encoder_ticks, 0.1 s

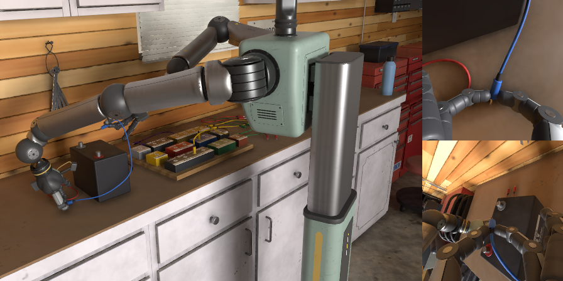R joints 105 8 -114 104 -27 -41 -87, 611 180 236, 70 53 -48, 13 -75 -65, 5, tips 0 -13 144, 23 78 144, 0 10 146, -23 88 141. L joints 83 24 -138 24 -52 63 71, 654 376 4, -9 -37 -93, -79 59 -16, 7, tips 0 14 128, 23 -97 134, 0 -11 130, -23 -97 134. Torso joints 828. Base. Camera -398 1199 658, 48 -81 -33, -86 -51 -2
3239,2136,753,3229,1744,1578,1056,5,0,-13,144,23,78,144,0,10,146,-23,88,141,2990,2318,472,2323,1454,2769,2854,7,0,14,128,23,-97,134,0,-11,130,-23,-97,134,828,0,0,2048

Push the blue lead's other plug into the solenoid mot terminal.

3239,2136,753,3229,1744,1578,1056,0,0,10,132,23,79,144,0,-24,125,-23,88,141,2989,2318,473,2323,1454,2770,2854,0,0,10,127,23,-95,136,0,-4,127,-23,-95,136,828,0,0,2048
